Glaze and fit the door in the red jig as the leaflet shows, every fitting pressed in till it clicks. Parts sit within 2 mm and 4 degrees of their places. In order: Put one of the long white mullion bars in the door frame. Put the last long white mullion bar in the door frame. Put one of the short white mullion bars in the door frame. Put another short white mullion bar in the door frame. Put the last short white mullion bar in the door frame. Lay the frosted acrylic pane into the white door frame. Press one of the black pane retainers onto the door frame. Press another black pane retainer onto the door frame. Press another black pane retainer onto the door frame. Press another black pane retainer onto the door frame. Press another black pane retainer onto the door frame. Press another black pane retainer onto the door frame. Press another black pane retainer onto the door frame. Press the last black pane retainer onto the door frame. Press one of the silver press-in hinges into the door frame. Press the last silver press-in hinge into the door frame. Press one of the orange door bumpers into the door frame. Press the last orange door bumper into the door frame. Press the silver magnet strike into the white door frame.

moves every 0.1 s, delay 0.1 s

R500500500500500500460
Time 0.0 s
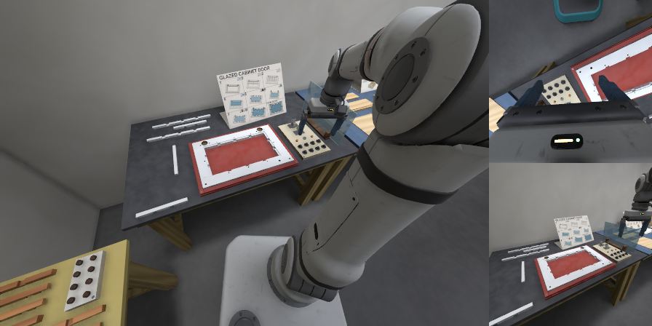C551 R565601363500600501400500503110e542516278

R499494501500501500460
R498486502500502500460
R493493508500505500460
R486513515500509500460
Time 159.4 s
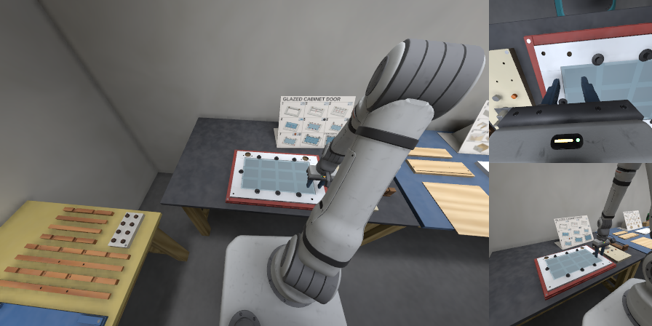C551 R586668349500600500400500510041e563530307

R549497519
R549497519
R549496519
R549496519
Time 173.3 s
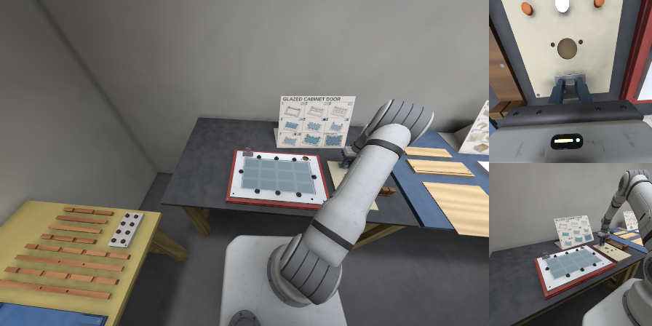C551 R638677385500600500400500510018e591563327

hold
hold
R500498500
R500489500
R497479501
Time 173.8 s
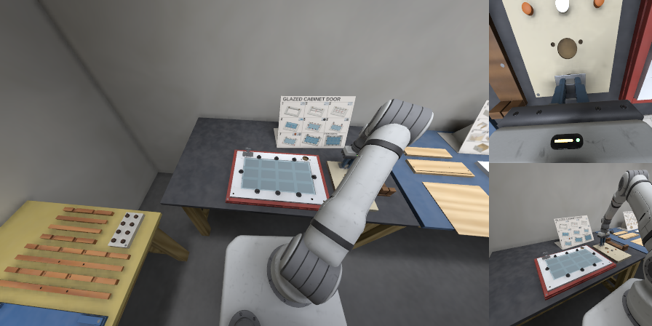C551 R638675384500600500400500510017e591562326

R484475504
R469479507
R457489510
R451497512
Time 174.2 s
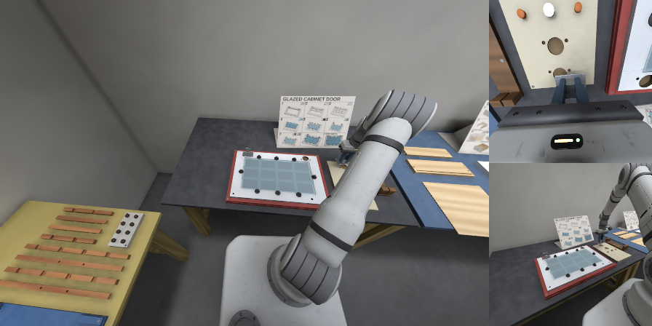C551 R627667387500600500400500510017e583555326

R449501513
R448501513
R448501512
R449501512
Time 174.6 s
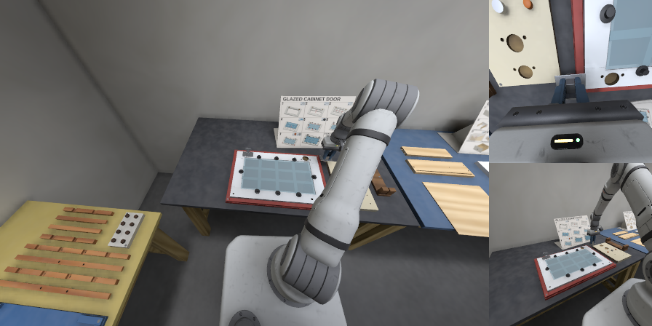C551 R605668393500600500400500510017e572551329

R452501511
R458501510
R470505507
R482509505
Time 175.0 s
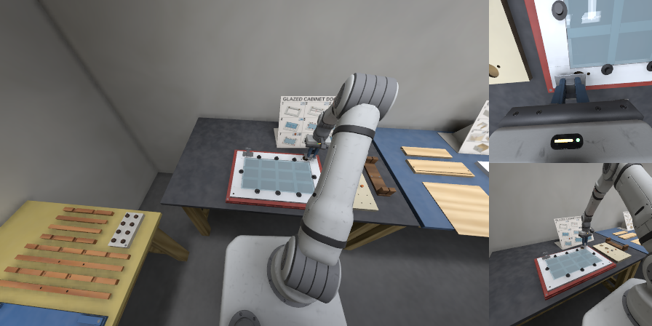C551 R588669397500600500400500510017e564550332

R492507502
hold
hold
hold
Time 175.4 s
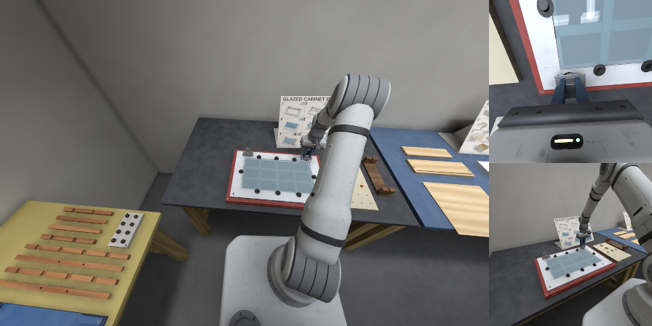C551 R586671398500600500400500510017e563551333

R501500500
hold
R501500499
R501502500
R501504500
R500505500
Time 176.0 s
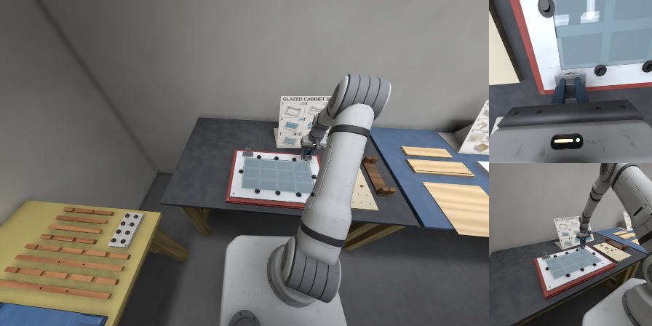C551 R586672397500600500400500510017e563551333

R500505500
R500506499
R500506499
R500506500
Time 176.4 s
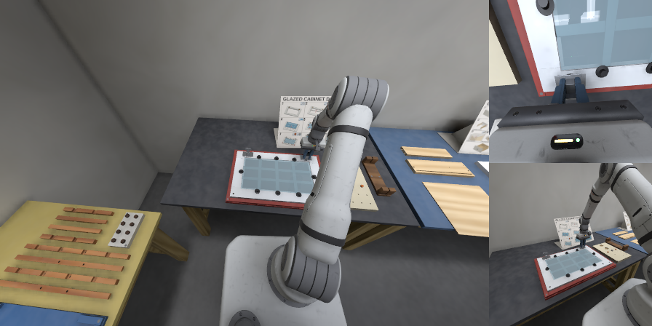C551 R586674397500600500400500510017e563553334

R500505500
R500508500
R500510500
R500513500
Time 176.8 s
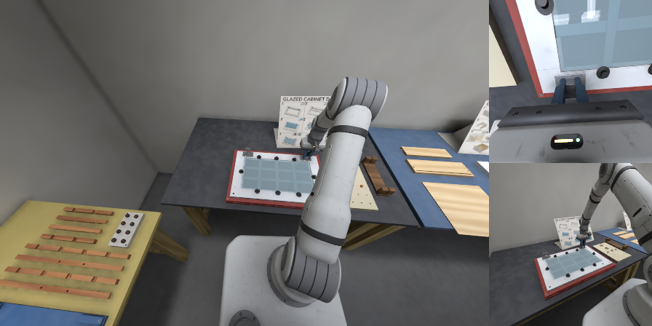C551 R586675398500600500400500510017e564553335

R500500501
R500500500
hold
hold
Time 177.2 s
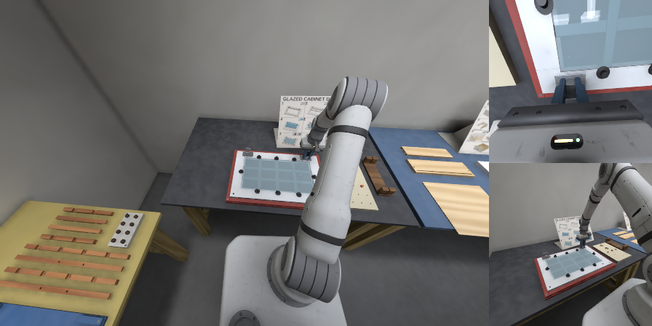C551 R586675398500600500400500509017e563553334

hold
hold
R500499499
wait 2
R500499499500501500512
hold
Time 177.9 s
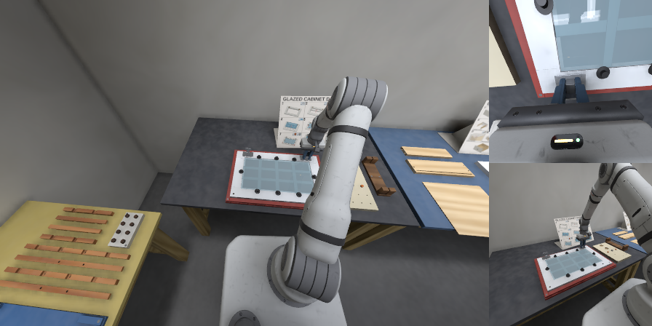C551 R586675398500600500400500510017e563553334

hold
hold
R500493500500500500497
R500481500
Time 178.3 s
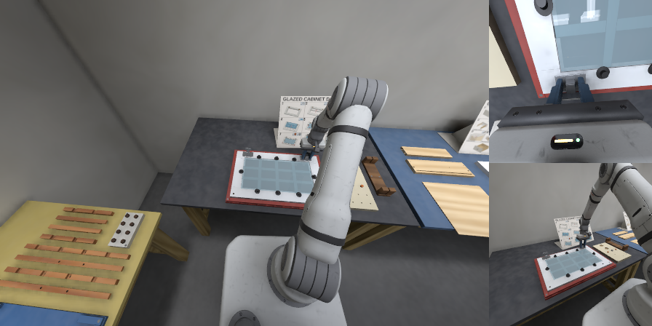C551 R586675397500600500401500510029e563552334

R504473495
R512473487
R522483476
R531496465
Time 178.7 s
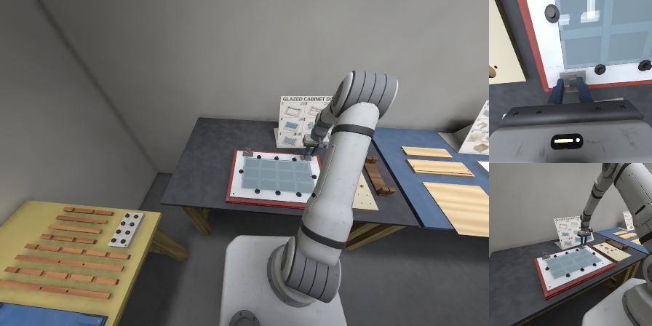C551 R589664394500600501401500510026e564545327

R535506459
R537510457
R537510458
R537510457
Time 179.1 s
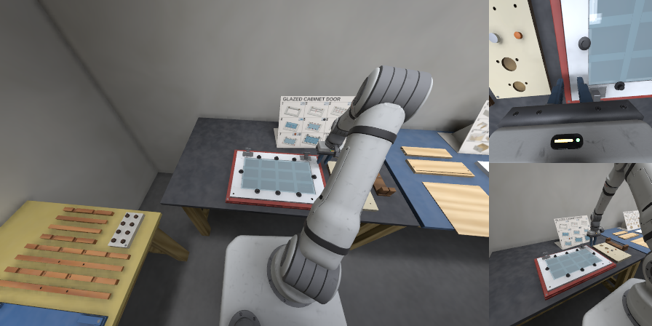C551 R604667377500600501401500510026e573543320

R536510459
R533509462
R527509469
R519509478
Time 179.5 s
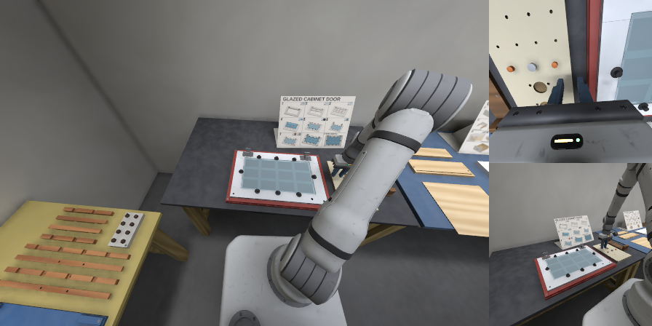C551 R618671361500600501401500510026e581542313

R511508487499499500500
hold
R501501499
hold
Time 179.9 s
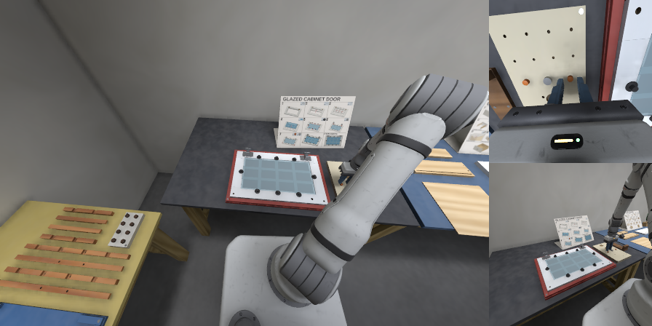C551 R623674356500600500400500509026e584543313

hold
R500506500500500500497
R500511501500500500495
R501512501
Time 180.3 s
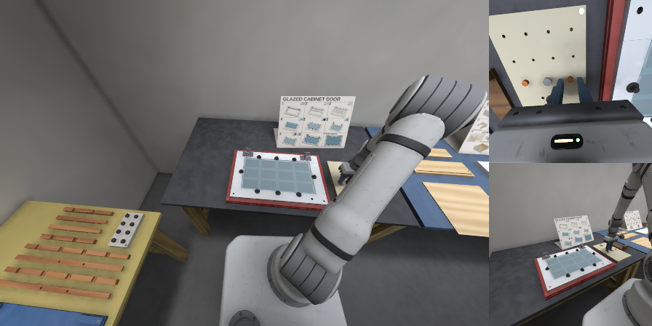C551 R623676356500600500400500509021e585545314

R500509500
R500505499
hold
hold
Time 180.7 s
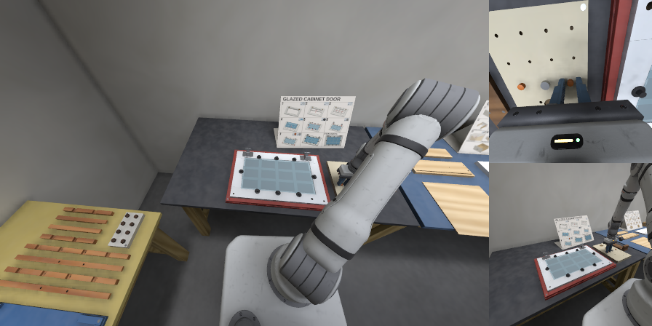C551 R623679356500600500400500509021e586546315

R500500500500500500479
hold
hold
hold
hold
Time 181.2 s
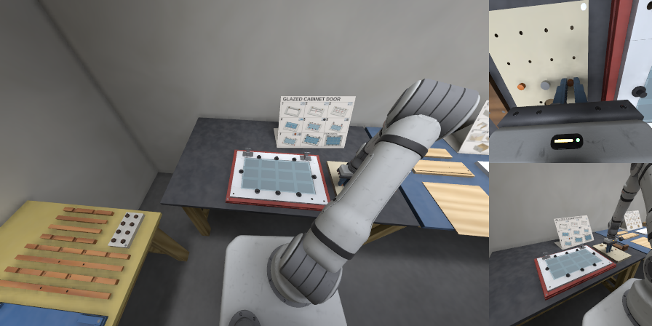C551 R623679356500600500400500509012e586546315

hold
R500497500
R499487500
R496478501
R481477502
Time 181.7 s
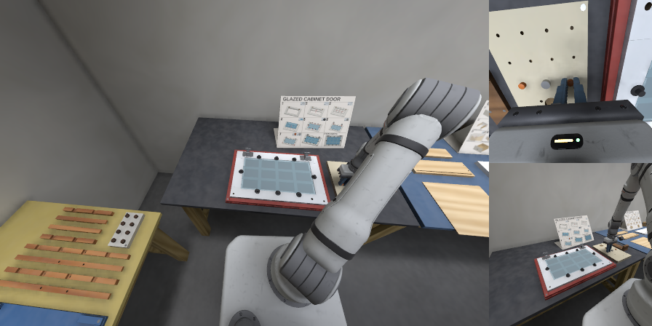C551 R623675356500600500400500509011e584543313

R464483504
R451491506
R446497506500500500500
R445500506
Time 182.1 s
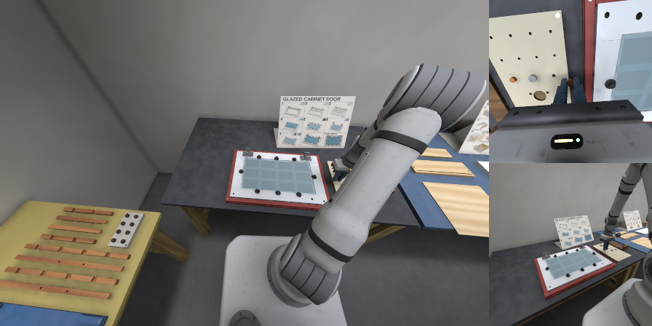C551 R607669358500600500400500510011e573537313

R445500507
R444500506
R444500506
R444500504
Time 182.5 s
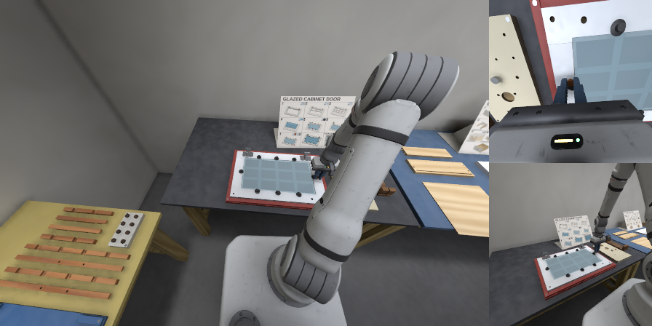C551 R584670361501600500400501510011e560534314

R445500503
R444500500
R444500498
R444499496
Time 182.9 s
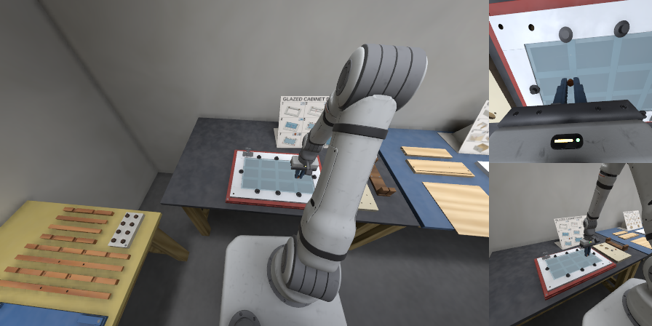C551 R560670362500600500400500510011e548532315

R445499494500501500500
R445500491
R445501489
R446500486
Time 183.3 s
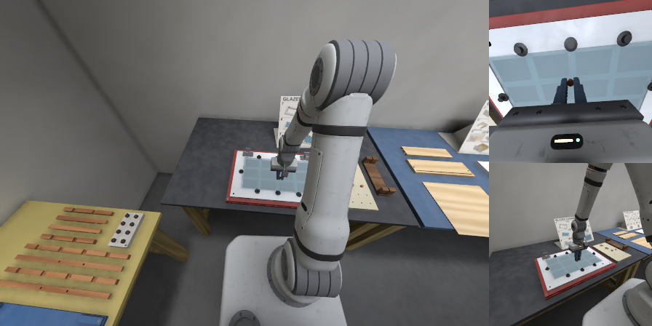C551 R537670359501600500401501510011e535530314

R446500485
R446500484
R447500483
R447500483
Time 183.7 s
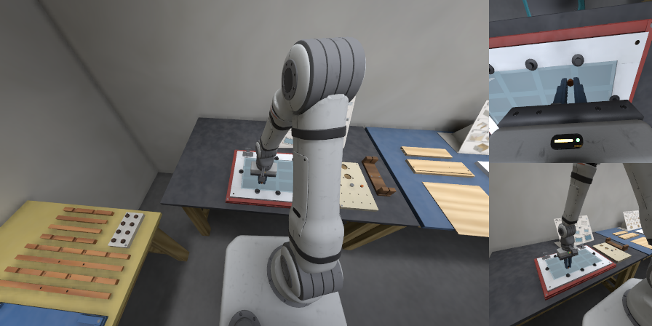C551 R514670352501600500401501510011e523529310

R447500484
R450500485
R456501486
R468505490
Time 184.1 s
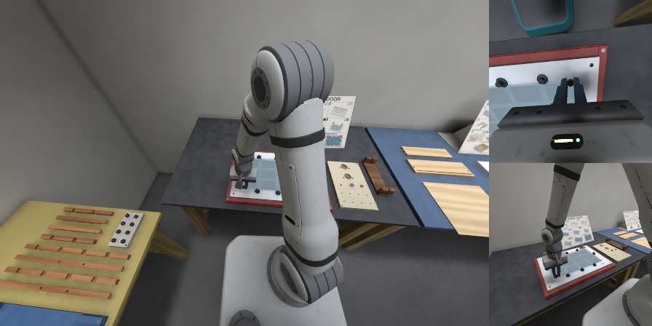C551 R493670345501600500401501510011e511530307

R480509494
R491507498
R497503500
hold
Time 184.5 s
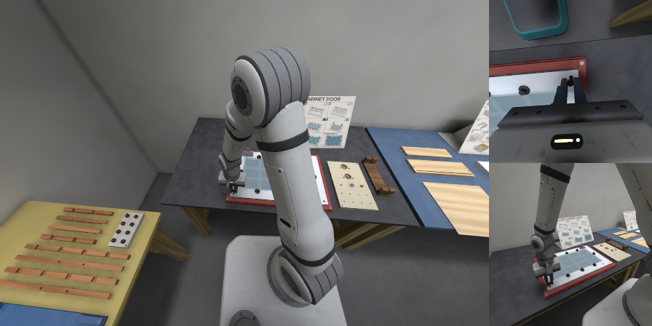C551 R486673343500600500401500510011e508532307

hold
R500500499
R500501498
R499502497
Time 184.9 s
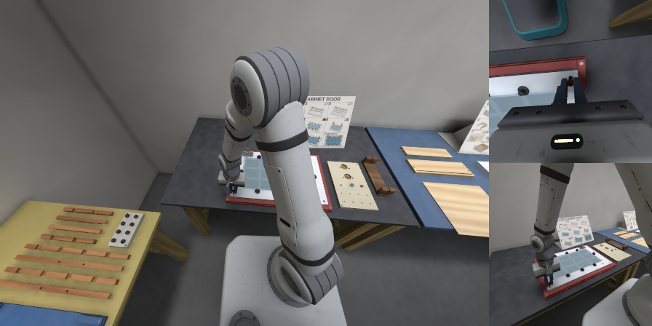C551 R485673343500600500401500510011e507532308

R499504498
R500506500
R500506500
R500506500
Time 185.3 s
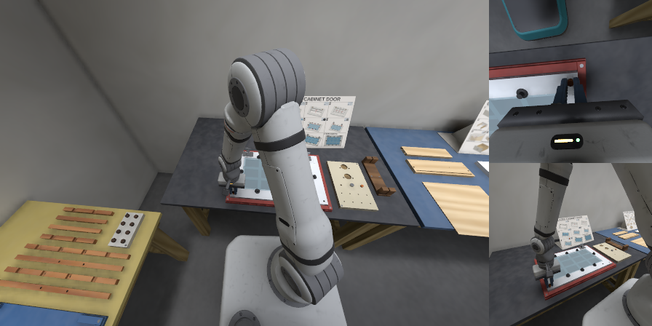C551 R485675342500600500401500510011e506533309

R500506500
R500506500
R500507500
R500509500
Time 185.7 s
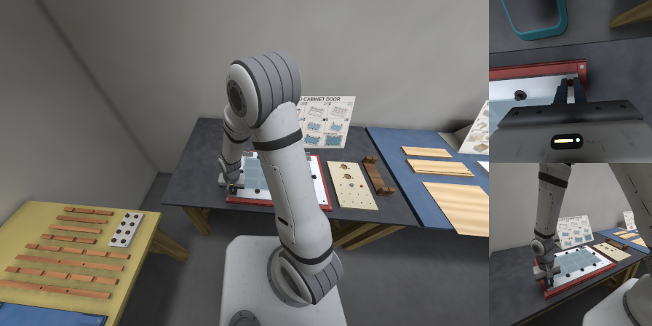C551 R485676343500600500401500510011e505534310

R500500500
hold
hold
hold
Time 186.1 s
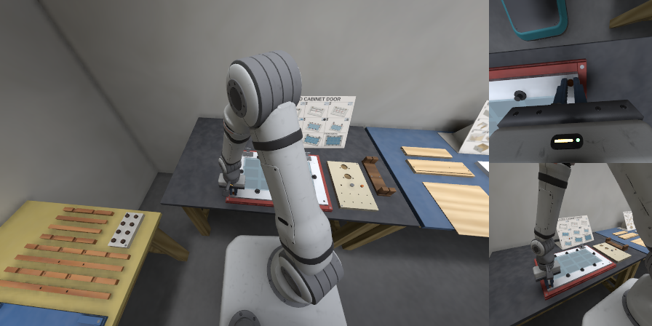C551 R485676343500600500401500510011e506534310

hold
hold
R500499500
hold
hold
R500499500500500500512
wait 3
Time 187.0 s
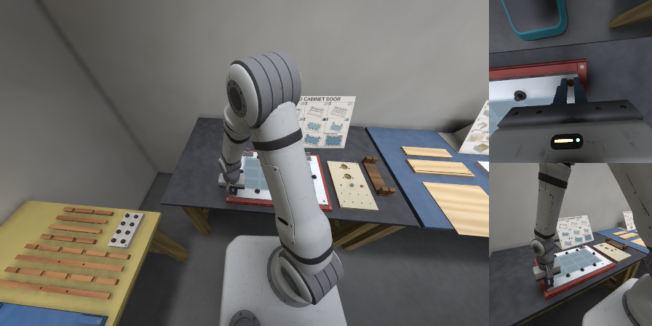C551 R485676342500600500401500510021e506534310

hold
hold
R502494500
R506485500
R517483501500500500503
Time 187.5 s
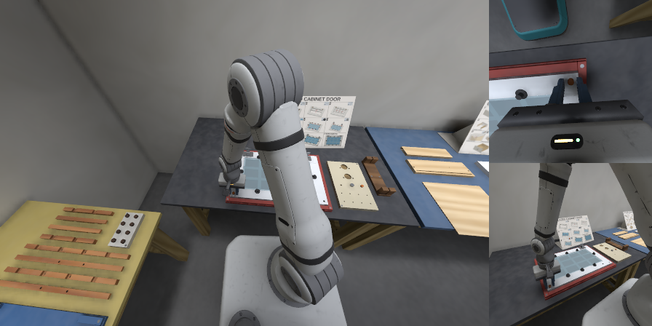C551 R486673342500600500401500510023e508532308

R534490502
R547498503
R552500504
R554500504
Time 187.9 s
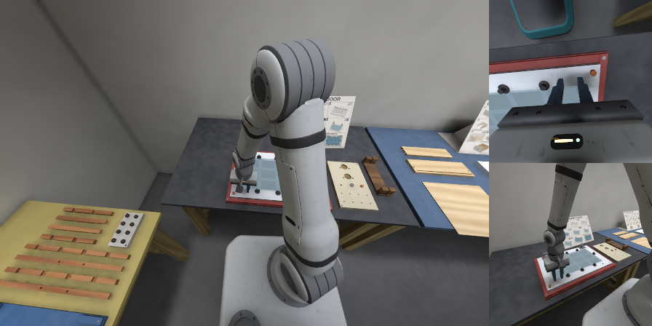C551 R503671344500600500401500510026e518529307

R555501503
R555501503
R555501504
R555500504
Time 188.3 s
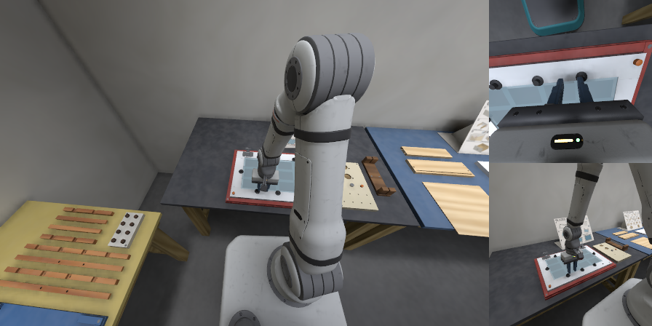C551 R526671345499600500401499510026e531528309

R555501504
R555501504
R555501504
R555501504
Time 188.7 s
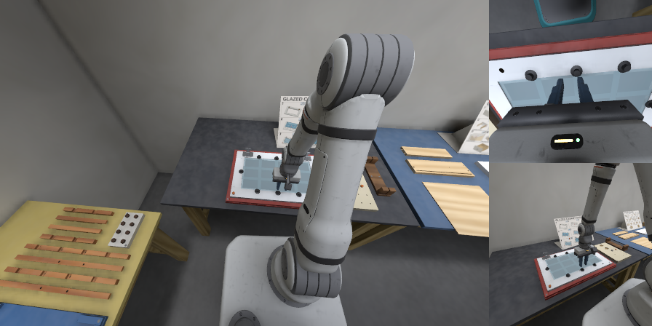C551 R549671347500600500401500510026e544528310

R555501504
R555501504
R555501504
R555501504500499500500
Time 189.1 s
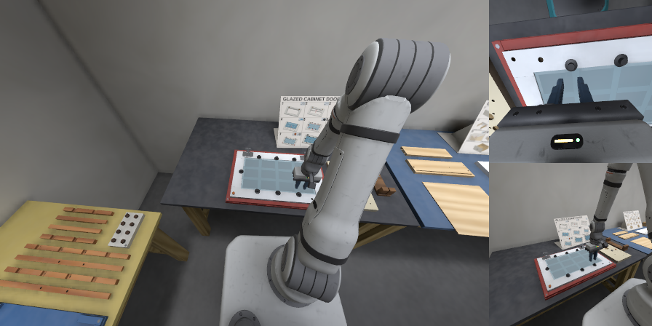C551 R572672348500600500401500510026e557530310

R555501505
R556501504
R556501504
R555501504
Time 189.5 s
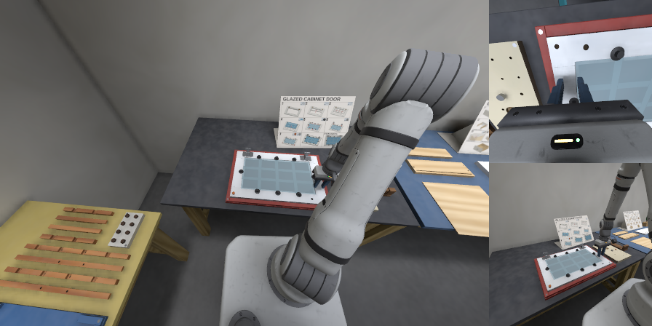C551 R595672350499600500400499510026e569534310

R555501505
R555501504
R555501504
R555501504
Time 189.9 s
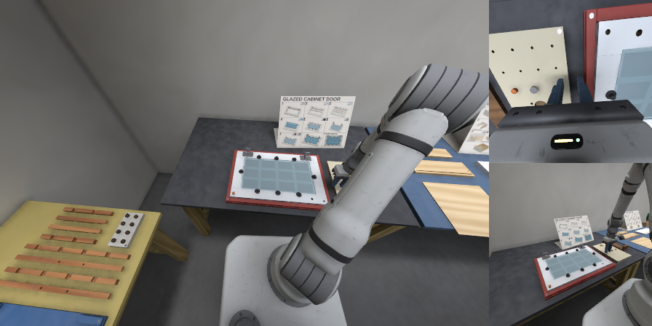C551 R618672351499600500400499509026e581540310

R554501505
R552501504
R548501503
R539502502
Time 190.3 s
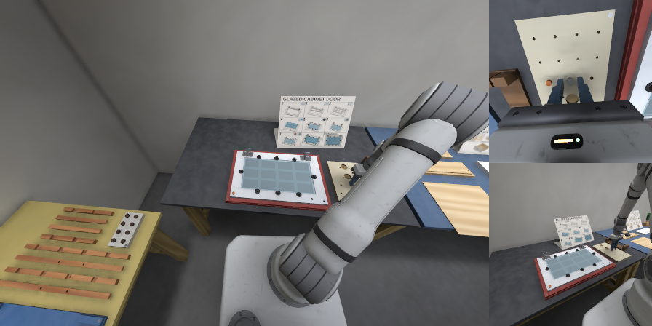C551 R640673353500600500400500509026e592548310

R528505502
R516505502
hold
hold
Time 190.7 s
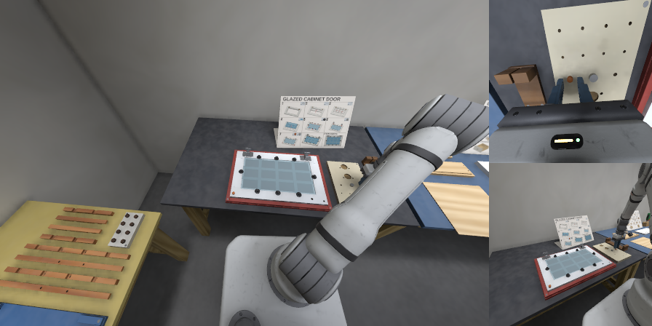C551 R648674353500600500400500510026e597552311

hold
R500500500
R500501500500500500497
R500505500
R500509501500500500495
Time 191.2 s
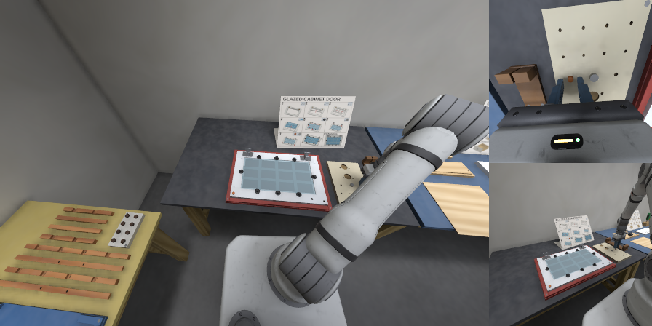C551 R648674353500600500400500510023e597552311

R500511501
R500509500
hold
hold
